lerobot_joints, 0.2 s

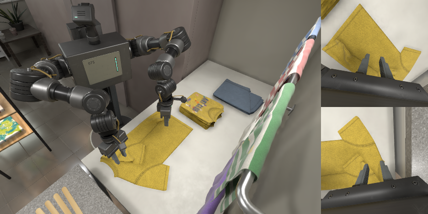R joints 118 15 -118 80 -64 18 -47, 654 -151 963, 25 7 -97, 40 -92 4, 32. L joints 119 13 -115 87 -72 21 32, 596 136 962, 13 1 -99, 75 -66 9, 29. Torso joints 623. Base. Camera 1030 -229 1649, -56 41 -72, 56 83 4
{"right_j1.pos": 117.7, "right_j2.pos": 14.9, "right_j3.pos": -117.9, "right_j4.pos": 79.9, "right_j5.pos": -64.5, "right_j6.pos": 18.3, "right_j7.pos": -47.2, "right_grip.pos": 29, "left_j1.pos": 118.9, "left_j2.pos": 13.2, "left_j3.pos": -114.8, "left_j4.pos": 86.9, "left_j5.pos": -71.9, "left_j6.pos": 21.4, "left_j7.pos": 31.6, "left_grip.pos": 26, "t1.pos": 622.9, "forward.pos": 0.0, "left.pos": 0.0, "turn_left.pos": 0.0}

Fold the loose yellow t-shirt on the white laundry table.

{"right_j1.pos": 118.0, "right_j2.pos": 15.3, "right_j3.pos": -117.6, "right_j4.pos": 80.8, "right_j5.pos": -64.6, "right_j6.pos": 18.0, "right_j7.pos": -46.8, "right_grip.pos": 29, "left_j1.pos": 119.2, "left_j2.pos": 13.4, "left_j3.pos": -114.5, "left_j4.pos": 87.6, "left_j5.pos": -72.1, "left_j6.pos": 21.2, "left_j7.pos": 32.1, "left_grip.pos": 26, "t1.pos": 622.9, "forward.pos": 38.2, "left.pos": 1.5, "turn_left.pos": 5.0}
